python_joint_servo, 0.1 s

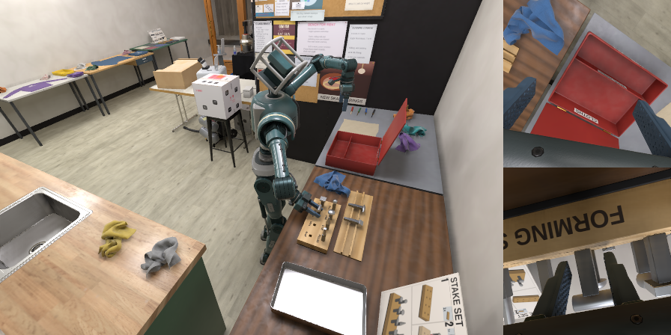R joints 42 76 -125 129 -48 -89 134, 275 -372 57, 85 -31 -42, 34 94 -1, 38. L joints 125 32 -96 99 121 -98 68, 402 107 428, 0 0 -100, 0 100 0, 110. Torso joints 503. Base. Camera 121 -1238 1005, -16 78 -61, 99 14 -7
right.servo_j([0.725, 1.325, -2.181, 2.256, -0.832, -1.560, 2.341])
right.gripper.move(0.038)
left.servo_j([2.183, 0.554, -1.673, 1.728, 2.120, -1.708, 1.186])
left.gripper.move(0.110)
torso.move(0.503)
base.move(0.000, 0.000, 0.000)

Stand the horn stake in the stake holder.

right.servo_j([0.715, 1.338, -2.187, 2.282, -0.839, -1.567, 2.330])
